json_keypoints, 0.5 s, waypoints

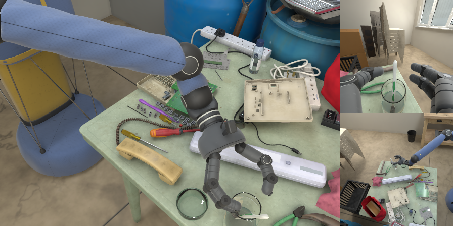R 1195 -68 169, 88 -35 -32, -37 -93 -2, 65, tips 0 -43 170, 15 45 174, -15 44 173. Camera 1288 -408 754, -48 50 -72, 73 69 -1
{"arm": {"points": [1089.2, -26.2, 207.4, 1210.6, -28.6, 169.2, 1179.2, -107.1, 167.9], "thumb": [0.0, -42.5, 169.8], "index": [15.2, 44.5, 173.7], "middle": [-15.2, 44.4, 173.3]}}

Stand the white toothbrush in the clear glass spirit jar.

{"arm": {"points": [1040.0, -5.4, 288.8, 1171.5, 34.9, 234.9, 1106.5, -124.6, 232.3], "thumb": [0.0, -91.6, 176.4], "index": [15.2, 89.0, 178.4], "middle": [-15.2, 89.4, 178.2]}}
